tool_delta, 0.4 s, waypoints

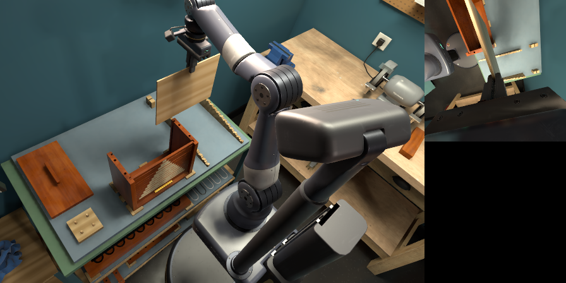R 36 640 777, 0 100 1, -67 0 74, 5. Base. Camera 1146, 14 79 59, 99 -17 0

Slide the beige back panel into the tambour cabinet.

R503500500500500500495 B500612503
